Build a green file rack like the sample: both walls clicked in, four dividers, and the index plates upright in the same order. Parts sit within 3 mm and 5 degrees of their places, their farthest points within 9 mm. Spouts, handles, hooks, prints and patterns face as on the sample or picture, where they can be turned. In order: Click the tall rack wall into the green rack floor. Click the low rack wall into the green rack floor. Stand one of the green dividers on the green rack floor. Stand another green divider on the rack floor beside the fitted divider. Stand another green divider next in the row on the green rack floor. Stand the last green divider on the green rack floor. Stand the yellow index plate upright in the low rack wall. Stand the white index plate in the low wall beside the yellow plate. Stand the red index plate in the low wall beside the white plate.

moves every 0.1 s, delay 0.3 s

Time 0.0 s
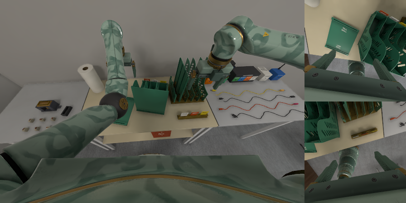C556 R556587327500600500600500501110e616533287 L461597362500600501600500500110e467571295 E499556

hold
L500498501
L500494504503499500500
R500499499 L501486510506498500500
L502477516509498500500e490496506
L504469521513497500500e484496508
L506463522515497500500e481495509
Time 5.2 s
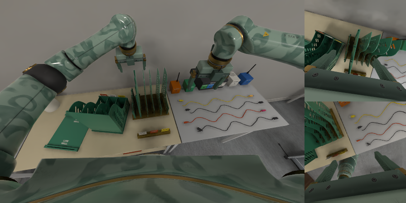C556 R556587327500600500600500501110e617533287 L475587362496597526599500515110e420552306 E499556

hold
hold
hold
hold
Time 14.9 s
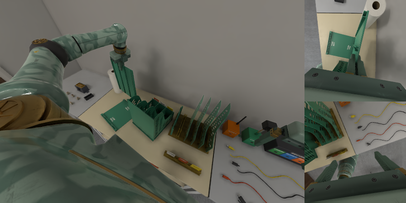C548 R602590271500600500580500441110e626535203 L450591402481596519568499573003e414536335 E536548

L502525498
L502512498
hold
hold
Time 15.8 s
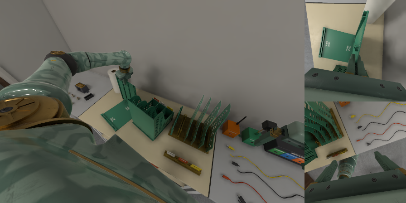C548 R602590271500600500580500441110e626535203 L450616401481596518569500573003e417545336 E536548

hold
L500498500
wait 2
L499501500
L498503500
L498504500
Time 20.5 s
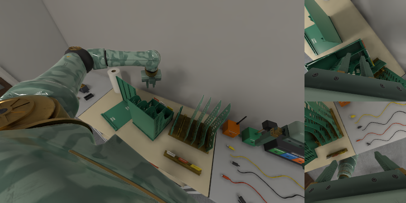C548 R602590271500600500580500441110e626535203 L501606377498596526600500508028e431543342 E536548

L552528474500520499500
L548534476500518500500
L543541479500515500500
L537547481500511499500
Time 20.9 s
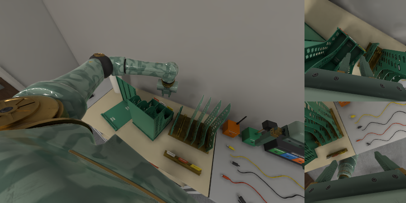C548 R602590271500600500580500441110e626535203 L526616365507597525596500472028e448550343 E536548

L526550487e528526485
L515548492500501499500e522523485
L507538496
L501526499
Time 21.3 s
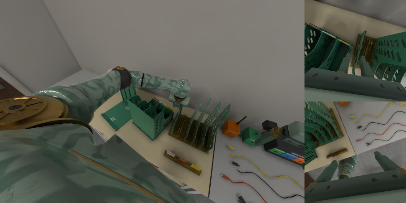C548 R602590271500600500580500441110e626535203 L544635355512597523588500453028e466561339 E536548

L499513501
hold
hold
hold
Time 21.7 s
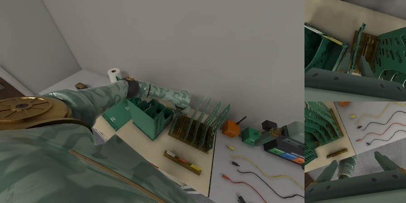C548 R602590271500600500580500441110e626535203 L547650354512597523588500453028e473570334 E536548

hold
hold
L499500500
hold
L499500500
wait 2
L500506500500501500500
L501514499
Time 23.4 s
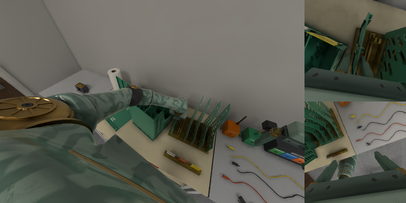C548 R602590271500600500580500441110e626535203 L547663354513597523588500452028e477577328 E536548

hold
L499500500500500500500
L499499501
L499498501
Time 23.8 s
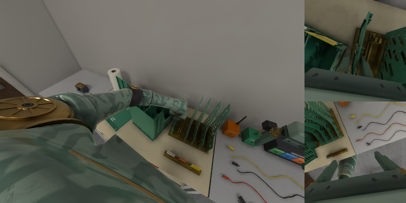C548 R602590271500600500580500441110e626535203 L547663354513596524588500452014e477577328 E536548

L499493501
L499486501
L498479500
L500476499
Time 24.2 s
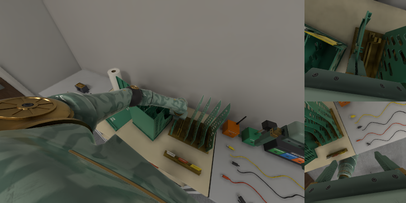C548 R602590271500600500580500441110e626535203 L548663354513596523588500452003e477577328 E536548

L500479500
L500484499e498490507
L500491500
hold
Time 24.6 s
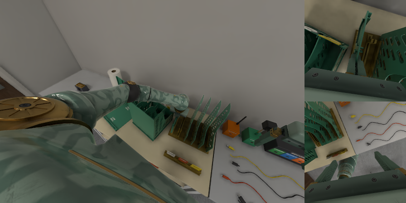C548 R602590271500600500580500441110e626535203 L547654354513596523588500452003e474574331 E536548

hold
hold
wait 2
L500500499
hold
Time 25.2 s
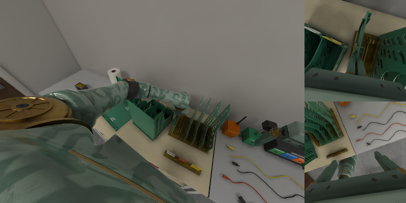C548 R602590271500600500580500441110e626535203 L547651354513596523588500452003e473571333 E536548

L500499499
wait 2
L500489500
L500477500
L500462500
L499451500
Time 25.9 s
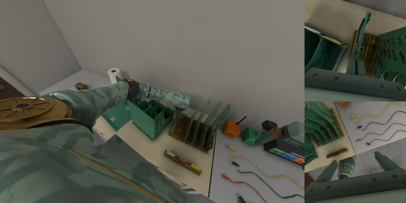C548 R602590271500600500580500441110e626535203 L547650354513596523588500452003e473571333 E536548

L499442499
L499438500
L498435500e494463511
L494436500e492461510
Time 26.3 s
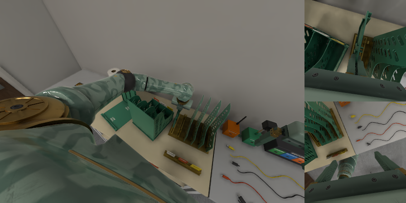C548 R602590271500600500580500441110e626535203 L547633354513596524588500452003e470564337 E536548

L482440501
L469446501
L455459502
L444471503499499501500
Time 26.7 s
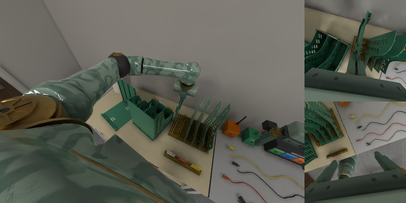C548 R602590271500600500580500441110e626535203 L545605354513596524588500452003e466548342 E536548

L438483503499493501500
L435491503500487501500
L434497503500483501500
L434500503499480500500
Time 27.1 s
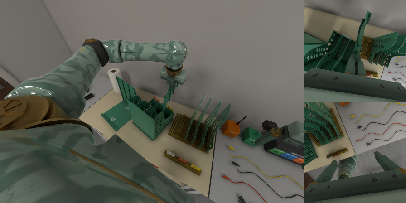C548 R602590271500600500580500441110e626535203 L524589355513596524589500454003e448538345 E536548

L434501503499478500500
L433501503499477501500
L433502502500475501500
L433503502500474501500
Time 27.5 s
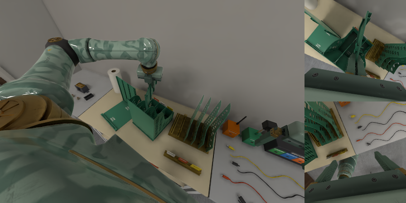C548 R602590271499600500580500441110e626535203 L496588357506596526598499479003e423535339 E536548

L434507501499474501500
L434512500499474501500
L435518500500475500500
L437523500500477500500
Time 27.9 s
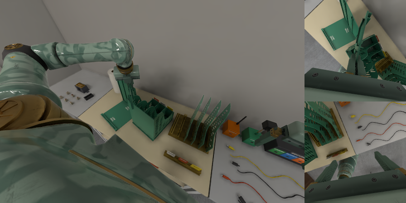C548 R602590271500600500580500441110e626535203 L467589359497597526599499516003e401536327 E536548

L442529500500480501500
L448535500500482501500
L453542500500485500500e489502481
Re500501499 L459548500500488500500e494504488
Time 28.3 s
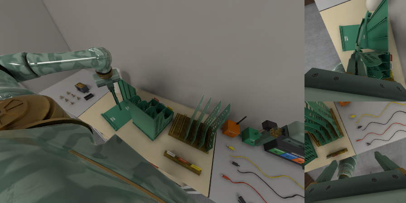C548 R602590271500600500580500441110e626535203 L440598359488597522587499550003e386537310 E536548

L467552500501491500500e499503500
L474556500501494500500e505503509
L480560500500496500500
L486560500500497500500
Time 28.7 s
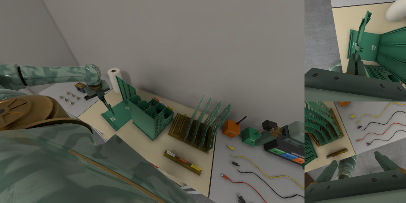C548 R602590271500600500580500441110e626536203 L420618360483597519574500567003e381537302 E536548

L492555500
L495549499500499500500
L498537499
L500525499
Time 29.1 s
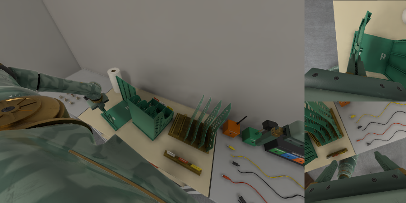C548 R602589271500600500580500441110e626535203 L412640360482597518570500572003e386539309 E536548

L501512500
hold
hold
hold
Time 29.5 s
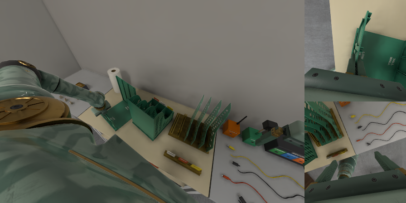C548 R602589271500600500580500441110e626535203 L410658359481597517569500572003e394544319 E536548

hold
L500502499
L499504499501500500500
L499505499
L499504498
L499504499
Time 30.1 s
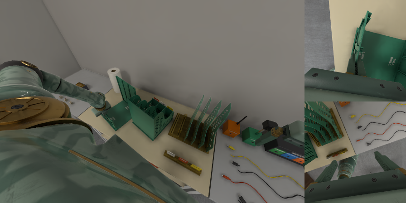C548 R602589271500600500580500441110e626535203 L411659360482597517569500572003e395545320 E536548

L500505500
L500506500
L500506500
L500508500
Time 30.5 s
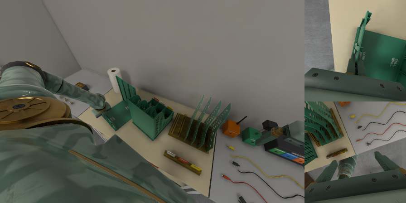C548 R602589271500600500580500441110e626535203 L410661359482597518569499572003e396546321 E536548

L499509500
L499510500
L499513501
L499509501
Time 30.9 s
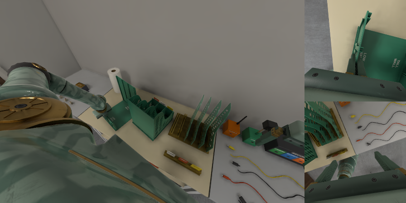C548 R602589271500600500580500441110e626535203 L410664360482597518569499573003e398548323 E536548

L499502500
L500496500
L500492499
L501492498
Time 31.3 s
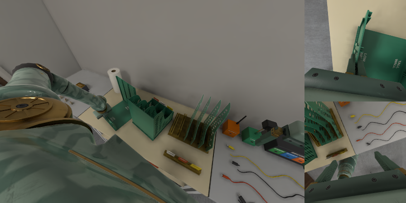C548 R602589271500600500580500441110e626535203 L410665360481596519569500573003e398548324 E536548

hold
hold
hold
L501502501
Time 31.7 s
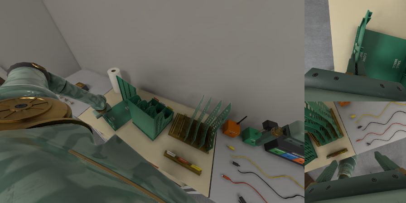C548 R602589271500600500580500441110e626535203 L410663359480597517569501572003e397547322 E536548

L501505501502500498525
hold
hold
L500500499
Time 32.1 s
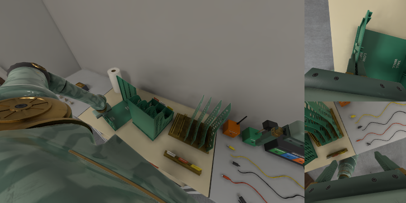C548 R602589271500600500580500441110e626535203 L410664359480596518569501572003e398547322 E536548

L500499499
L500490499
L500479499
L500465499
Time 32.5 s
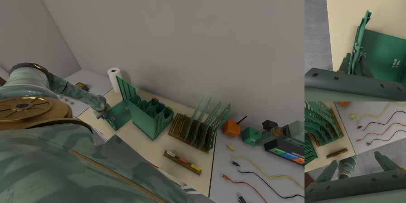C548 R602589271500600500580500441110e626535203 L410665360482597519569499572028e398548322 E536548

L502453500e478479477
L507445499e478479475
L513442499
L520443499
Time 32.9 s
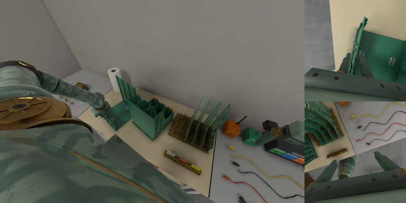C548 R602589271500600500580500441110e626535203 L410656359482597519569499572028e392543317 E536548

L528445500
L537451500499501501500
L545457500499503501500
L551464500499508500500
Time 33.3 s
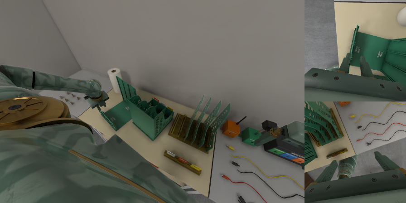C548 R602590271500600500580500441110e626536203 L416632359482597519569498572028e384536307 E536548

L555469500500513500500
L559475500500518500500
L561480500499521501500
L563484500499524501500
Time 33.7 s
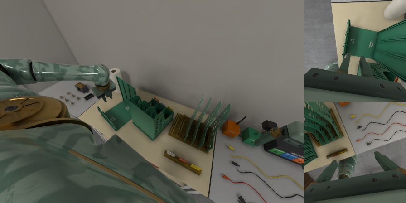C548 R602590271500600500580500441110e626536203 L434612359483597519573499568028e386536310 E536548

L563488500500525500500e536506533
L563490500500526500500e539503531
L564490499500527500500e542502529
L564492498500526500500
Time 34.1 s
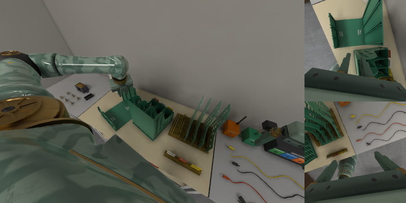C548 R602590271500600500580500441110e626536203 L461603359488596524591501542028e398540324 E536548

L563492499500526500500
L563492499500525499500
L563493498500524499500
L563493498500522500500
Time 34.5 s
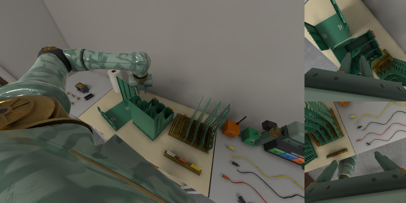C548 R602590271500600500580500441110e626536203 L489599358498596527600501503028e418541337 E536548

L564494497500520500500
L564496497500515499500
L562498498500509499500
L562500499500504499500
